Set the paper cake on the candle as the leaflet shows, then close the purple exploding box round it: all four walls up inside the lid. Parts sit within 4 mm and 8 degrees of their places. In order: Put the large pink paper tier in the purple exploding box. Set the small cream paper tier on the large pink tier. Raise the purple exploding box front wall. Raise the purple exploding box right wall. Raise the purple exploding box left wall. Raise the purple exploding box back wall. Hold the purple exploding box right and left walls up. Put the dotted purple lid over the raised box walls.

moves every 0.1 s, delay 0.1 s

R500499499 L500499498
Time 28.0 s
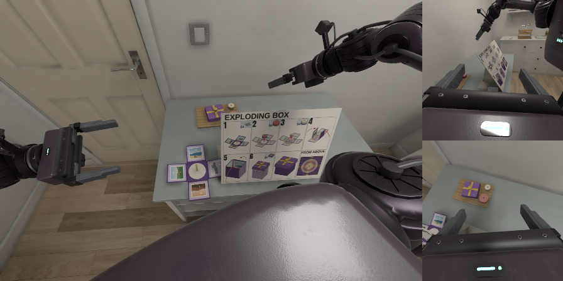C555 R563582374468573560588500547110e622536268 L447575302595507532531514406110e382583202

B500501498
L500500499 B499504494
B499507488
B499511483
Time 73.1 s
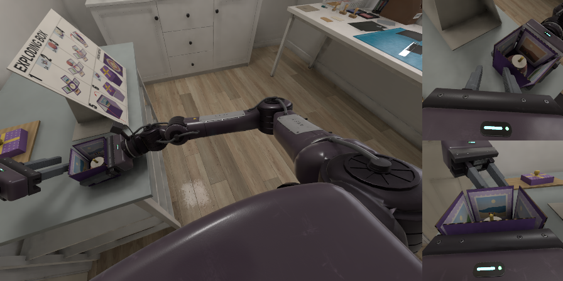C555 R407605301409514461461501592098e546583332 L399600303528567569593500463040e382552179

L507499504
hold
hold
hold
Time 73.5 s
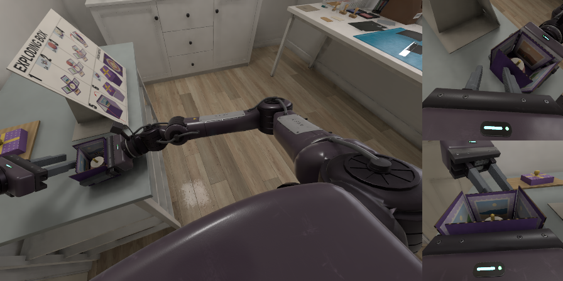C555 R407605301409514461461501592098e546583332 L401600305528567569593500463040e381550181

L501499500
hold
R502499500 L502499501
hold
hold
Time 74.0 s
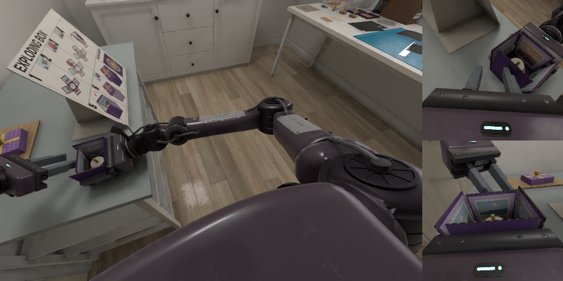C555 R407605301409514461461501592098e547583332 L401600305528567569593500462040e381550182

hold
R501499499500500500495
hold
hold
R501499500501500500495
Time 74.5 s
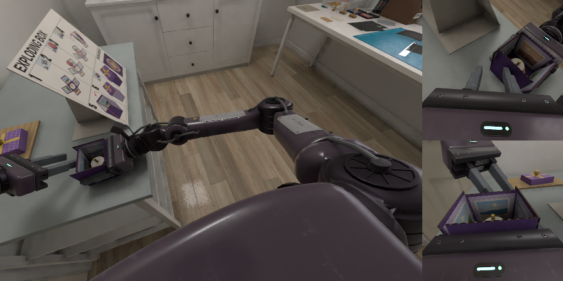C555 R407605301409514461461501592093e547583332 L401600305528567569593500463040e380550182

hold
R501500499500500501495
hold
R501500499500500500500
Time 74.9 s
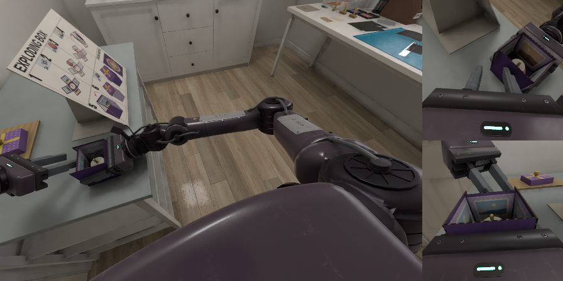C555 R407605301409514461461500592089e546583332 L401600305528567569593500463040e380550182

L497498496
L487495489
L478490485500498501500
L474480488499494500500
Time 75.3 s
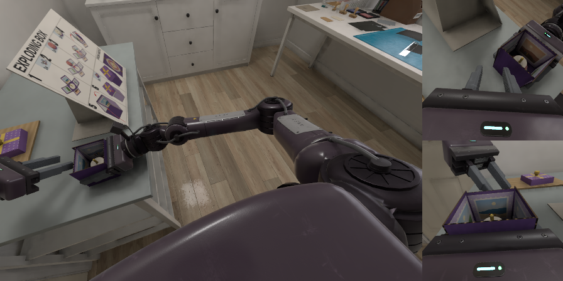C555 R407605301409514461461500592089e546583332 L395598301527567569593500464040e382552178

L471477495498489500500
L467485502498485500500
L464494507498483500500
L463498508498483500500
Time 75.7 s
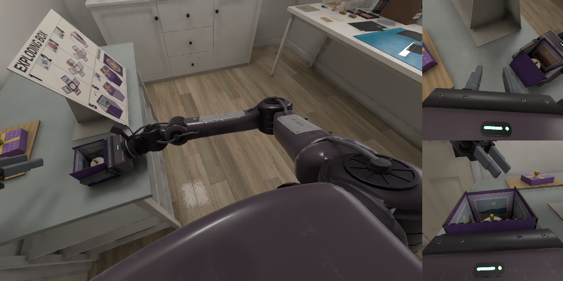C555 R407605301409514461461500592089e546583333 L380591301512569572599499484040e382552178

L462499508498482500500
L461499507498482500500
L462499507498482501500
L462499507498482501500
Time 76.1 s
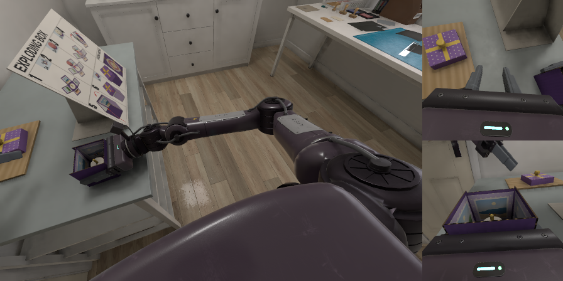C555 R407605301409514461461500592089e546583332 L362591305493571570599499512040e380549183

Re499500500 L463499507498482500500e494487518
L462499507498482500500
L461498506499482501500
L463501505498482501500
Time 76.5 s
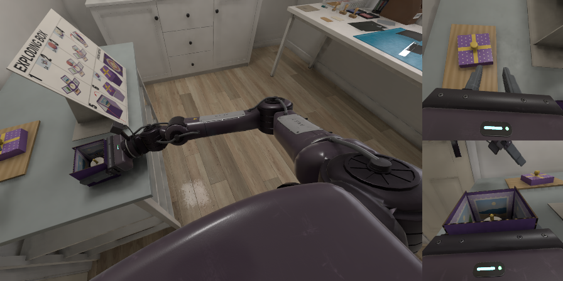C555 R407605301409514461461500592089e546583332 L344592308475573563592499538040e378544191

L465499506498483500500
L472498505498487500500
L481499503499491501500
L492499501500495501500
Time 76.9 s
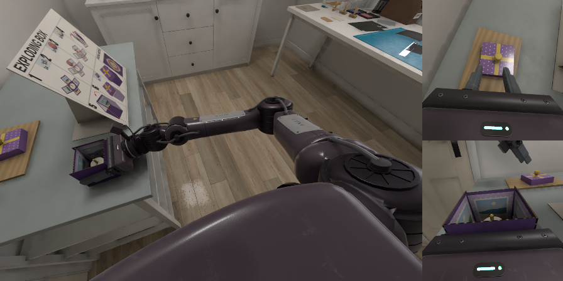C555 R407605301409514461461500592089e547583332 L331592310462575555583500556040e376540199

hold
hold
hold
hold
L504499515
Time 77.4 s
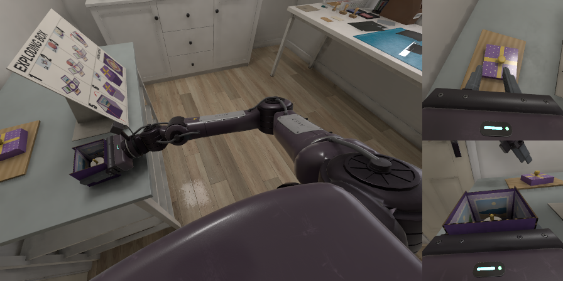C555 R408605301409514461461500592089e547583332 L331592310461574554582500558040e376540200

L507499527e499487529
L507500520
L503498506
hold
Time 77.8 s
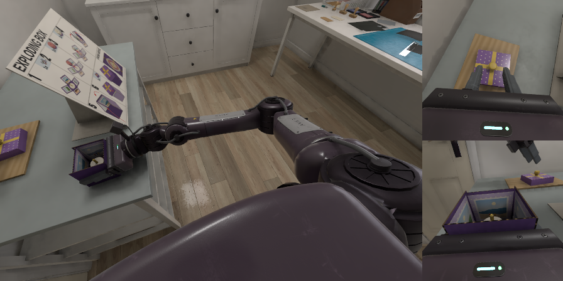C555 R407604301409514461461500592089e546583332 L332592318461575554582501557040e376536207

hold
hold
hold
L499505503
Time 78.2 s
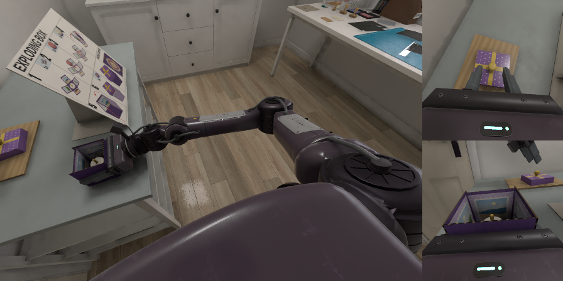C555 R408604301409514461461500592089e547583332 L332591318461574554582500558040e376536207

L497511506
L496515507
L495517508
L495517508
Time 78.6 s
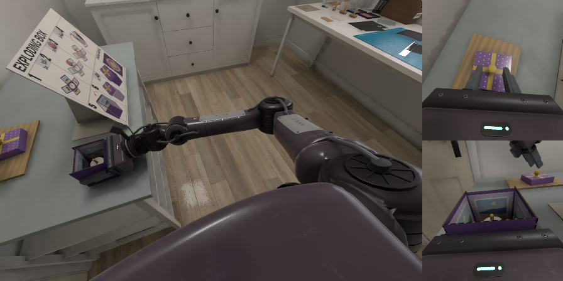C555 R407604301409514461461500592089e547583332 L330597321461575554582500558040e375537210

L496514508
L497510505501500500500
L499506503
hold
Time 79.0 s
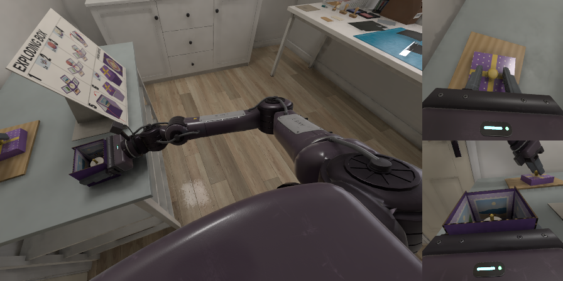C555 R408604301409514461461500592089e547583332 L328604324461574555582500558040e375538214

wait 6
L501498499500500500493
hold
L501499499
hold
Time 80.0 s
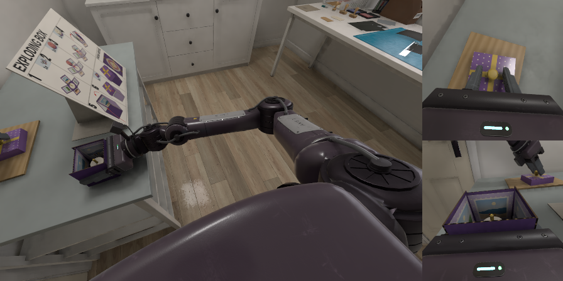C555 R408604301409514461461500592089e547583332 L328603324462574555582500558034e375538214

L502499499500500500493
hold
L501498500500500500493
L501499500
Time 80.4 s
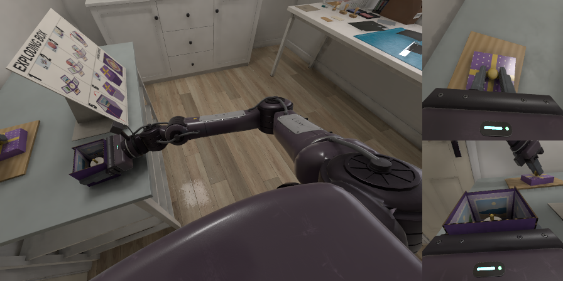C555 R408604301409514461461500592089e547583332 L328603324462574555582500558026e375538214

L501499499500500500493
L501499499
L502492499
L502479500
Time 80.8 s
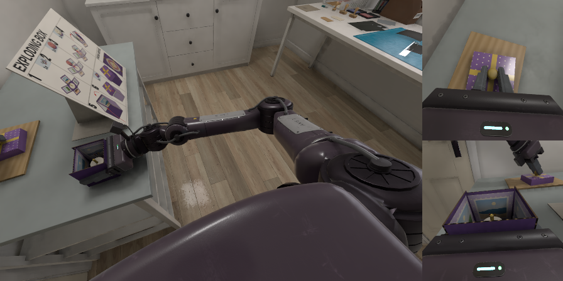C555 R408604301409514461461500592089e547583332 L328603324462574555582500558021e375538214

L503465499
L506454499500501500500
L517455496e503484497
L533466493499502500500
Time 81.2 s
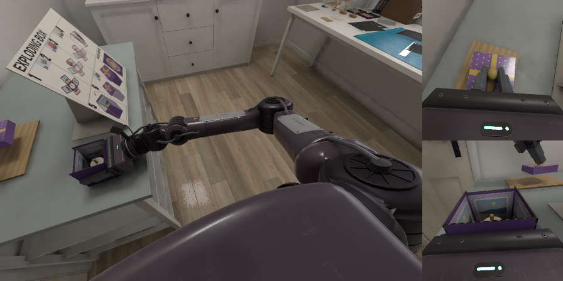C555 R408605301409514461461500592089e547583332 L330587323462574556582499557021e376533212

L544479491
L549490490500502500500
L552497490500502500500
L553499489500502500500
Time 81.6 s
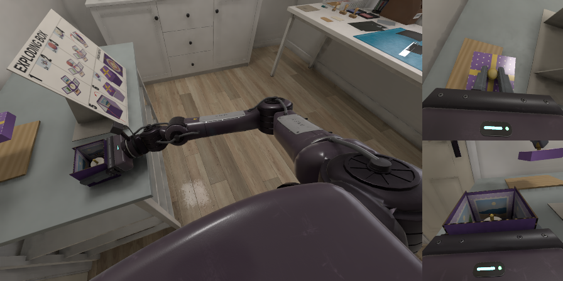C555 R407605301409514461461500592089e546583332 L346580320463574556584500555020e376533207

L553501489500502500500
L552501490500502500500e501496499
L552501490499502499500e502491504
L553501489499503499500e502491507
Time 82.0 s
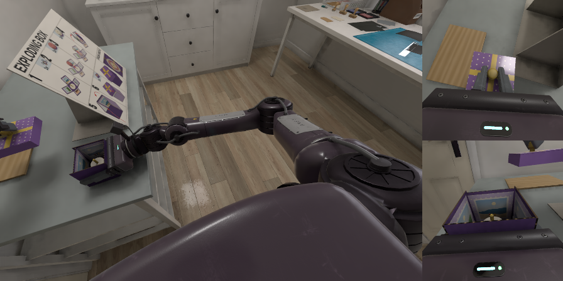C555 R407605301409514461461500592089e546583332 L369580316465574558585500552021e377532204

L553501489e501492510
L553501489500502500500e503487515
L553501490500502500500e505481518
L552501490500503500500e510474521
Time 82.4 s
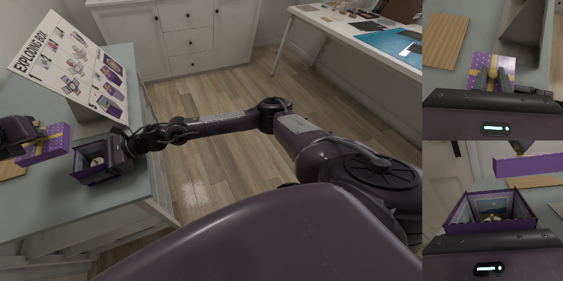C555 R407605301409514461461500592089e546583332 L395580311467574559587500549021e378525210

L547501490e513469520
L539500492500502499500e516471518
L526500495e512481513
L511500497
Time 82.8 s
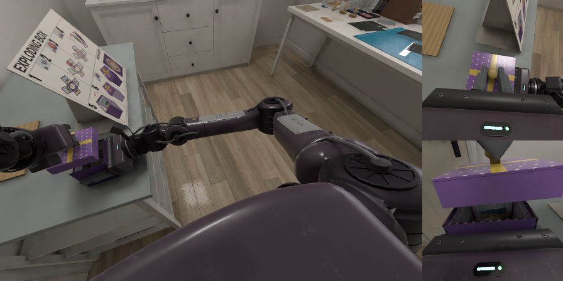C555 R407605301409514461461500592089e546583332 L414581307469574560589500546021e384513217

hold
hold
L501499500
L502501500
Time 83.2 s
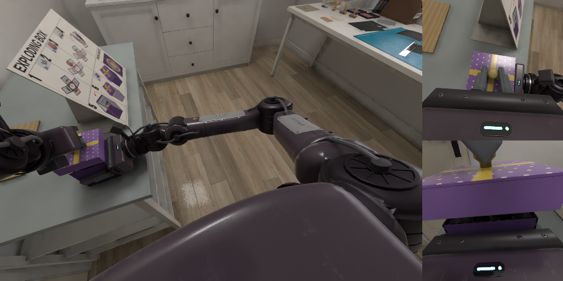C555 R407605301409514461461500592089e546583332 L415581307470574560589499546021e384513217

L502504499
L501507499
L501508499
L501508499
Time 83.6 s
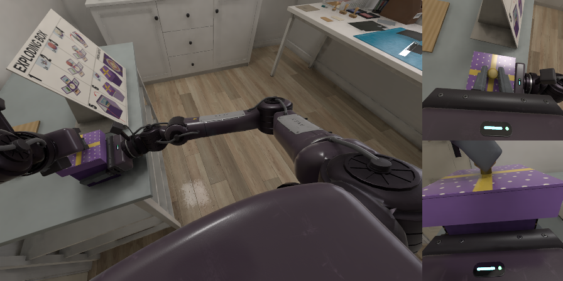C555 R407605301409514461461500592089e546583332 L415583307470574560589499546021e383514218

L501507499
L501505499
hold
hold
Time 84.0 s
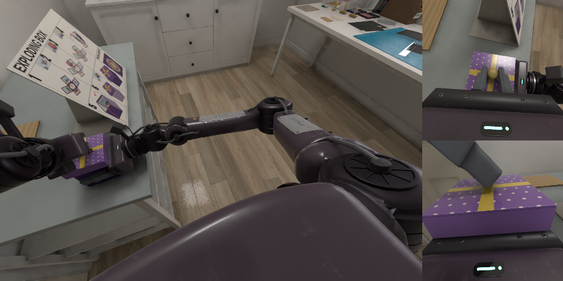C555 R407605301409514461461500592089e546583332 L415587306470574560589499546021e383515219

hold
R501499500500500500521
L501499500
hold
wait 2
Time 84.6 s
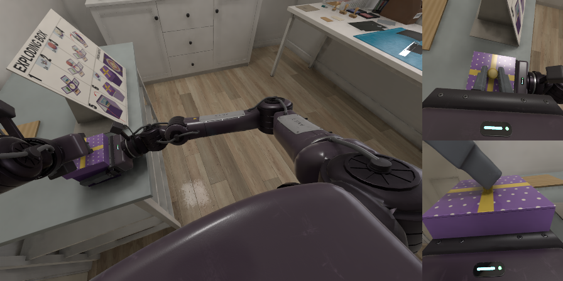C555 R407605301409514461461501592109e546583332 L415586306470574560589499546021e383515219

R501499499
R508498502
R520497507
R532496513
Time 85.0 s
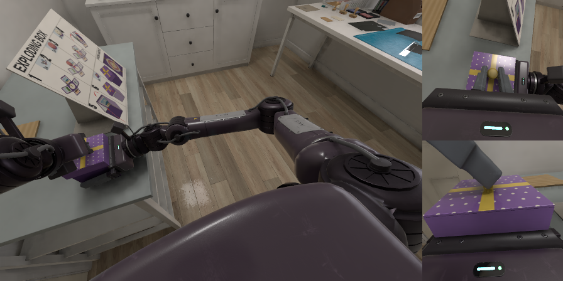C555 R410604302409514461461500592110e551582333 L415586306470574560589499546021e383515219

R542495517
R546491519 L502501499
R545484518 L502504499
R538480515 L501506499
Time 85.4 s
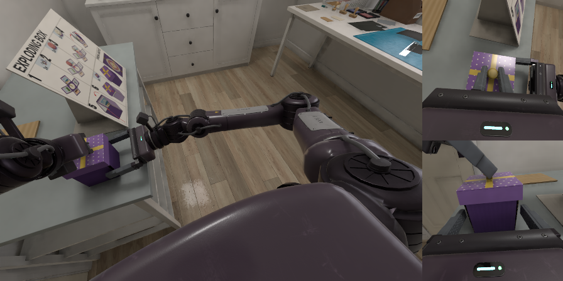C555 R428601310409514461461500592110e569576332 L415587306470574560589499546021e383515219

R528478511 L500506499
R516482506 L500505499
R506491502 L500503499
L500502499
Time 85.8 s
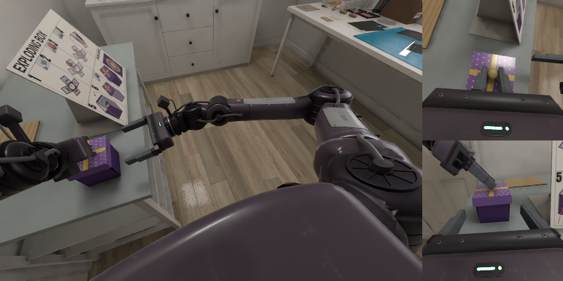C555 R438594315409514461461500592110e577572330 L415590306470574560589499546021e382516220

hold
hold
hold
L501500500500500500500
hold
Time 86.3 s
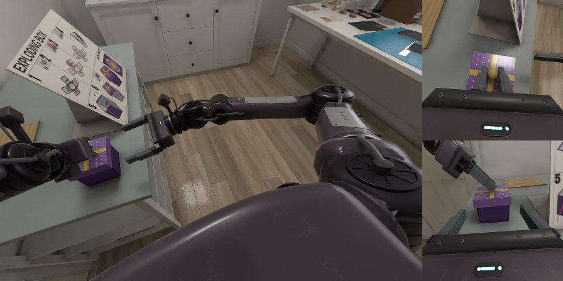C555 R438593315409514461461500592110e577572330 L415590306469574560589500546021e382516221

hold
hold
L500500499500500500530
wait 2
R500500498
hold
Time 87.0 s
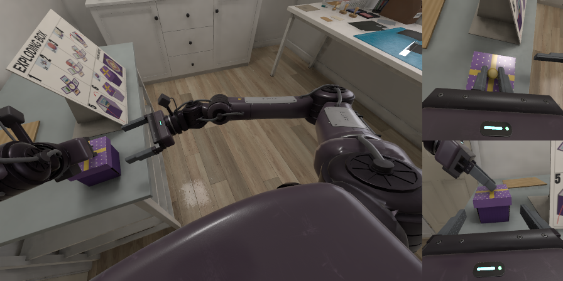C555 R438594315409514461461500592110e577572330 L415590306469574560589500546023e382516221

R500499499
L501499499
hold
L502492498
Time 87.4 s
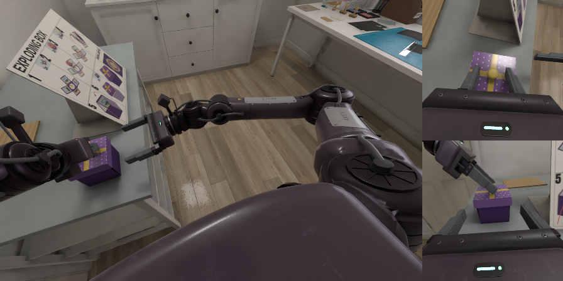C555 R438594314409514461461501592110e577572330 L415590306469574560589500546051e382516221

L503480495
L504468492e506486486
L505458490e512477478
L505456490e512480478
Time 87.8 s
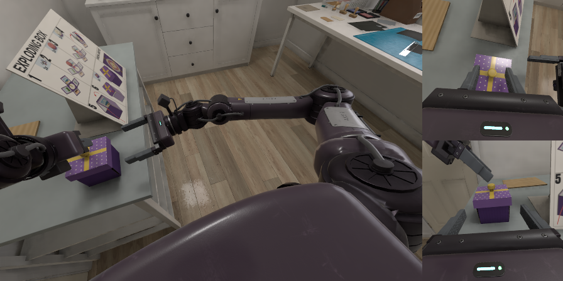C555 R438594314409514461461500592110e577572330 L417577304469574560589500546051e386510214

L505463491e508489485
L503476495e504495492
L501490498
hold
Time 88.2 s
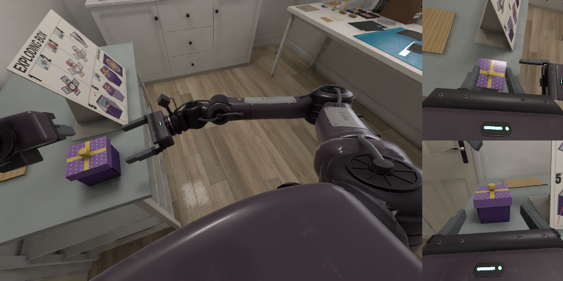C555 R438594315409514461461501592110e577572331 L418566301469574560589500546051e388507209

hold
hold
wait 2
L500501499
hold
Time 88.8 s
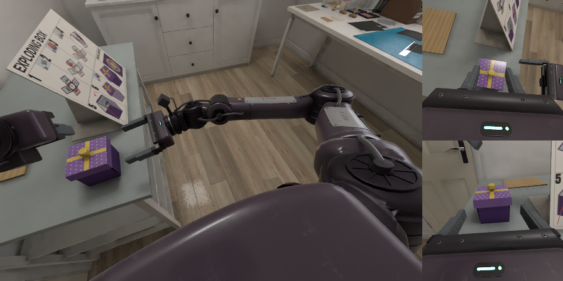C555 R438594314409514461461500592110e577572331 L418566301469574560589500546051e388507209

hold
hold
hold
hold
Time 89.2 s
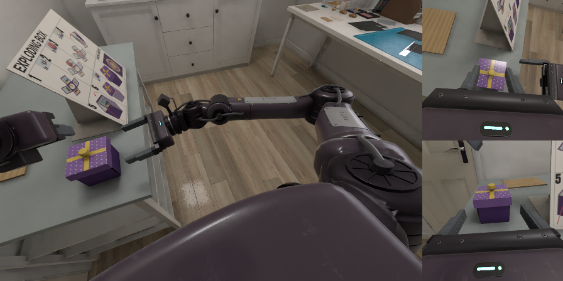C555 R438594314409514461461500592110e577572331 L418566301469574560589500546051e388507209

hold
hold
hold
hold
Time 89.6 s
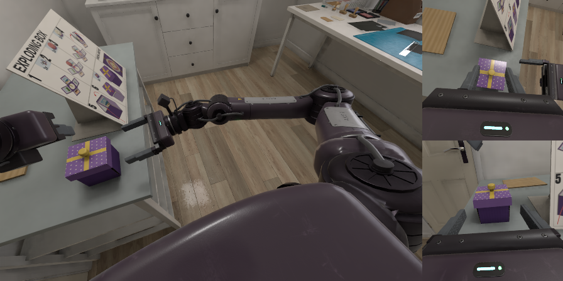C555 R438594314409514461461500592110e577572331 L418566301469574560589500546051e388507209

done
